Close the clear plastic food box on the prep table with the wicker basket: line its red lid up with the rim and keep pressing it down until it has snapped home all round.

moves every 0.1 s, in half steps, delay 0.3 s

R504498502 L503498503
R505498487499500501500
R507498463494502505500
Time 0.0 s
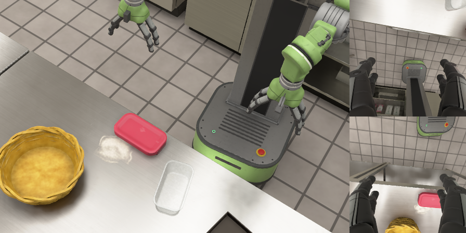C555 R491778522500600500589500455126t518426647i518574647m482574647r482426647e546742570 L595772444500600500411500545126t518574647i518426647m482426647r482574647e636735505

R511500435488504508500
R513502411484504509500
R515502399483504511500e499528452
R517500394481506512500 L503500500
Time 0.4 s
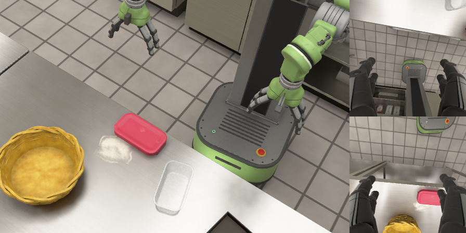C555 R492778515497600496589501454126t518426647i518574647m482574647r482426647e545746566 L595772444500600500411500545126t518574647i518426647m482426647r482574647e636735505

R517500394478506515500
R515500396475506515500
R514500397475506515500
R515500396475508515500
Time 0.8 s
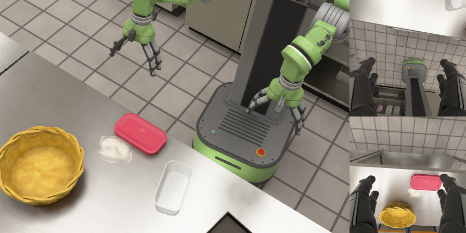C555 R494779492489598484587502450126t518426647i518574647m482574647r482426647e545752556 L595772444500600500411500545126t518574647i518426647m482426647r482574647e636735505

R515502401473508515500
R513502409473506515500
R513502425477506513500
R509500445480504511500
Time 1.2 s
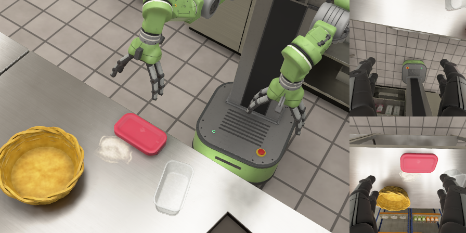C555 R497780468477592468583501445126t518426647i518574647m482574647r482426647e547759546 L595772444500600500411500545126t518574647i518426647m482426647r482574647e636735505

R505500468486502508500
hold
hold
hold
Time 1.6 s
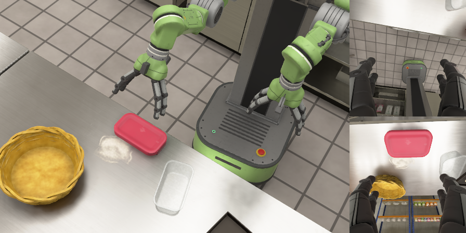C555 R498780457471586459582500443126t518426647i518574647m482574647r482426647e549763543 L595772444500600500411500545126t518574647i518426647m482426647r482574647e636735505

hold
hold
hold
R504498504
hold
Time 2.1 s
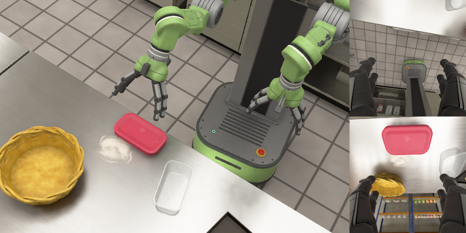C555 R498780457470586458582500443126t518426647i518574647m482574647r482426647e550763543 L595772444500600500411500545126t518574647i518426647m482426647r482574647e636735505

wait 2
L503500503
R501508501e499504499 L503508503e499512496
R501522501e499520499 L503522503e499526496
R503540503e499536499 L503540503e499540496
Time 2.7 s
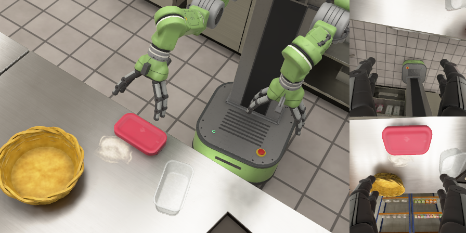C555 R498780457470586458582500443126t518426647i518574647m482574647r482426647e550764543 L595772444500600500411500545126t518574647i518426647m482426647r482574647e636735505

R503548503e499544499 L501548501e499548496
R501550501e499546499 L501550501e499550496
R501546501e497544497 L501546501e499550496
R501542501e497542497 L503542503e499546496
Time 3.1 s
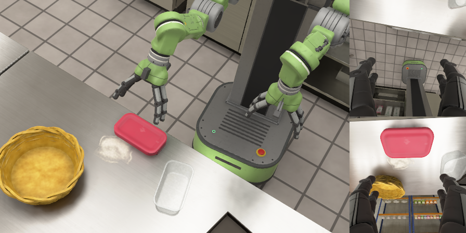C555 R498788457470586458582500443126t518426647i518574647m482574647r482426647e550770544 L595779444500600500411500545126t518574647i518426647m482426647r482574647e636743505

R503540503e497542497 L503540503e499544496
R503538503e497540497 L503542503e499544496
R503538503e497540497 L503540503e499542496
R501534501e496536496 L503534503e499536496
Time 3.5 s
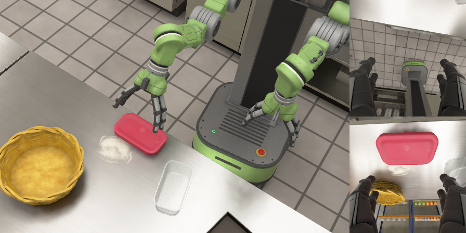C555 R498799457470586458582500443126t518426647i518574647m482574647r482426647e550780544 L595790444500600500411500545126t518574647i518426647m482426647r482574647e636753505

R501522501e497526494 L501522501e497526494
hold
hold
hold
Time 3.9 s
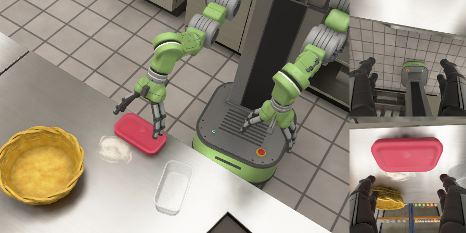C555 R498805457470586458582500443126t518426647i518574647m482574647r482426647e550788543 L595797444500600500411500545126t518574647i518426647m482426647r482574647e636760505

hold
hold
R500522500
R499544501
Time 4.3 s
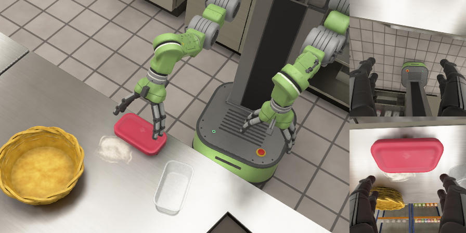C555 R498804457470586458582500443126t518426647i518574647m482574647r482426647e550788543 L595797444500600500411500545126t518574647i518426647m482426647r482574647e636760505

R500552503
R501544501499500499500
R501534501
R501522501500500500500
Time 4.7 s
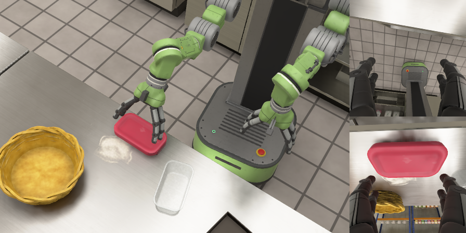C555 R498812457470586458582500443126t518426647i518574647m482574647r482426647e550792544 L595797444500600500411500545126t518574647i518426647m482426647r482574647e636760505

R503512503
R503508503
R501508504500492500500
R500508506500484500500
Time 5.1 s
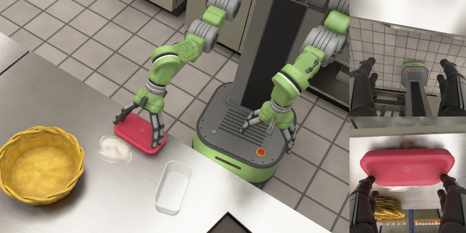C555 R498817457471586458582500443126t518426647i518574647m482574647r482426647e551795545 L595797444500600500411500545126t518574647i518426647m482426647r482574647e636760505

R498508507500474500500
R498506507501468499500
R500506508501464499500t501502501i500498501
R498506510500462500500
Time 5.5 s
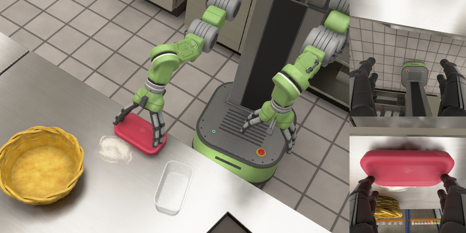C555 R498817458476586454589500454126t518425646i518576646m482574647r482426647e550795547 L596797444500600500411500545126t518574647i518426647m482426647r482574647e636760505

R498506510500462500500i500496501
R500506508500464500500t500502501
R500506508500466500500i500495502
R500506508500468500500t500503501i500495502
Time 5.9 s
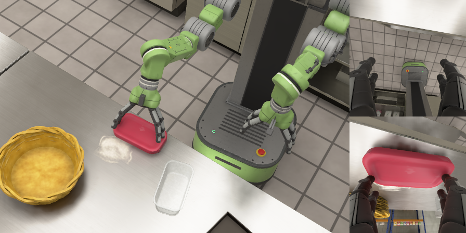C555 R498817459487586450597500474126t519425646i518577645m482574647r482426647e546794549 L595797444500600500411500545126t518574647i518426647m482426647r482574647e636760505

R500506506500474500500i500494503
R501506504500482500500t499503501
R501506504500490500500t499504501i500493503
R501506504500494500500
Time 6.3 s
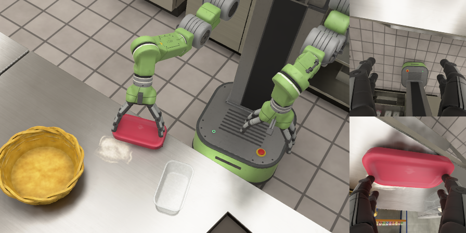C555 R498817460497586448600500495126t519425646i518577645m482574647r482426647e543793549 L595797444500600500411500545126t518574647i518426647m482426647r482574647e636760505

Ri500492503
Ri500491503
R501502501i500491502m500497500r500503500
R501490501t500502501i500488501m500492500r500508500
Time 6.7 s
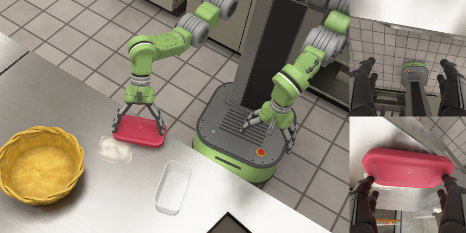C555 R498817460500585448600499499126t518425646i518576646m482574647r482426647e542792550 L595797444500600500411500545126t518574647i518426647m482426647r482574647e636760505

R501476501501498501500t500508503i500489504m500492503r500508503
R503472500505492512500t500522504i500473505m500474505r500526505
R504476502509486524500t500534503i500456502m500455502r500545502
R507476502516478535500t500494498i500507497m500507497r500493497
R506472500521474543500t500487496i500519495m500518495r500482495
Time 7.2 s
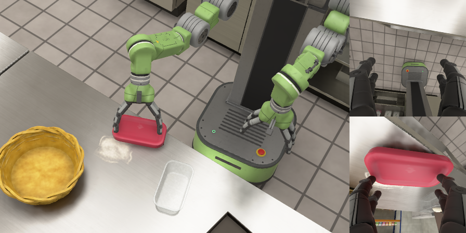C555 R498814460499586450600502501110t518435649i518561650m482562650r482438650e542790548 L595797444500600500411500545126t518574647i518426647m482426647r482574647e636760505

R506470500527470546500t500495497i500506495m500506495r500494495 L503498503
R506472503530470544500t500510498i500495497m500495497r500505497
R504472502531470542500t500505499i500500499m500500499r500500499
R504472502532470541500t500494499i500512499m500512499r500488499
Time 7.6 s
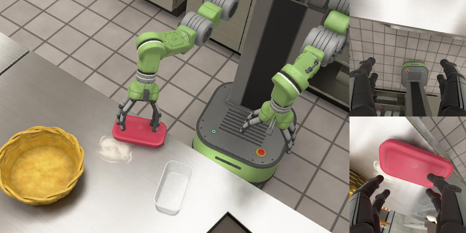C555 R498809460484590458595525518106t518436648i518559649m482558649r482442649e547786545 L595797444500600500411500545126t518574647i518426647m482426647r482574647e636760505

R504476504535472538500t500491500i500512500m500512500r500488500
R504476504538472535500
R504482504541472535500m500503500r500497500
R506484503543472534500
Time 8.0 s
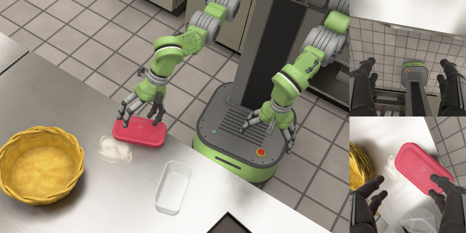C555 R498804461464590473577544546102t518440647i518559647m482559647r482441647e552779540 L595797444500600500411500545126t518574647i518426647m482426647r482574647e636760505

R506488503544474530500
R503490503547474527500
R501498504549476526500
R504502504549476523500e518488470
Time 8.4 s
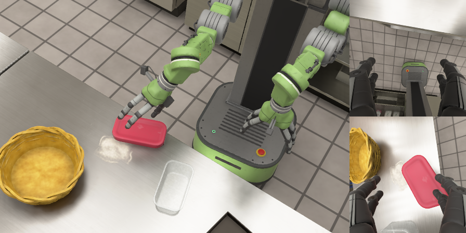C555 R498800462447584491554542573111t518436647i518564647m482563647r482437647e558773535 L595797444500600500411500545126t518574647i518426647m482426647r482574647e636760505

R504506504546480520500e515500469
R501510504543482517500
R503508503536488513500
R501508504525492509500
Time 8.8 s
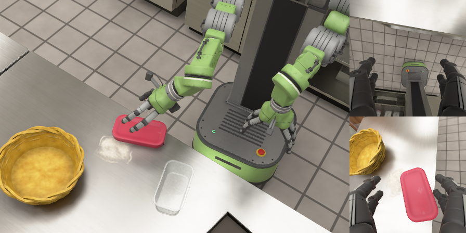C555 R498800463433574508533520592111t518436647i518564647m482563647r482437647e562770530 L595797444500600500411500545126t518574647i518426647m482426647r482574647e636760505

R501504504513496505500
Re499522496
hold
hold
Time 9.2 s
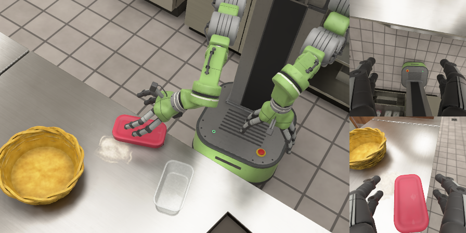C555 R498802463426564519524500597111t518436647i518564647m482563647r482437647e563767526 L595797444500600500411500545126t518574647i518426647m482426647r482574647e636760505

hold
R501512504
R501528504
R501544504
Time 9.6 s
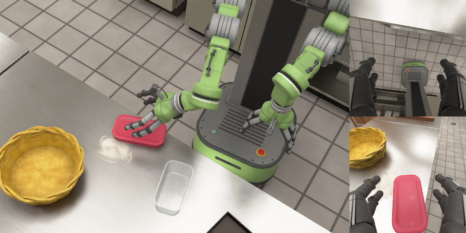C555 R497802463426564519524500597111t518436647i518564647m482563647r482437647e563768526 L595797444500600500411500545126t518574647i518426647m482426647r482574647e636760505

R501552504
R501554504
R501550504
R501538504
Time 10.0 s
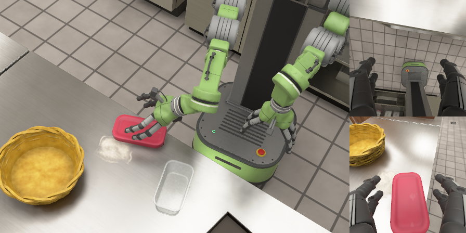C555 R497809463426564519524500597111t518436647i518564647m482563647r482437647e563773526 L595797444500600500411500545126t518574647i518426647m482426647r482574647e636760505

R501526504
R500512503497498500500
hold
hold
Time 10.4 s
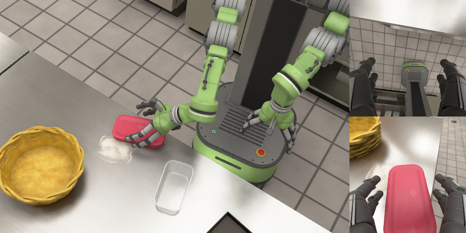C555 R497819463426564519524500597111t518436647i518564647m482563647r482437647e563777527 L595797444500600500411500545126t518574647i518426647m482426647r482574647e636760505

hold
hold
hold
hold
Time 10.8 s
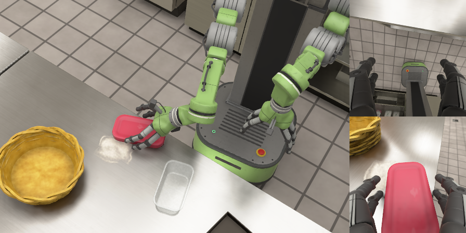C555 R497820463426565518524501597111t518436647i518564647m482563647r482437647e563779527 L595797444500600500411500545126t518574647i518426647m482426647r482574647e636760505

R503496506
hold
R501498504
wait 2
Rt500506500i500495500m500495500r500505500
Rt500511500i500489500m500490500r500510500
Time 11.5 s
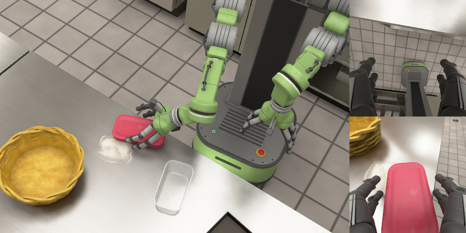C555 R497820463426565518524501597111t518436647i518564647m482563647r482437647e563779527 L595797444500600500411500545126t518574647i518426647m482426647r482574647e636760505

Rt500511500i500489500m500489500r500511500
Rt500507500i500490500m500490500r500510500
Rt500504500i500496500m500501500r500499500
Rt500498500i500499500m500499500r500501500
Rt500500501i500489501m500486501r500514501
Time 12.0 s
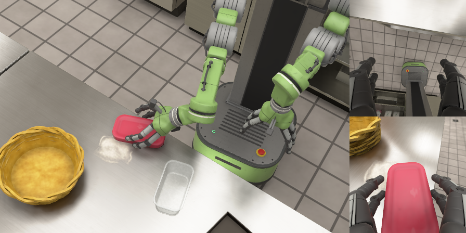C555 R497820463426565518524501597090t518447647i518553647m482555647r482445647e563779527 L595797444500600500411500545126t518574647i518426647m482426647r482574647e636760505

Rt500512501i500473498m500469499r500531499
Rt500526498i500458491m500454493r500547493
Rt500524497i500464490m500451491r500549491
Rt500509499i500486497m500458494r500542494
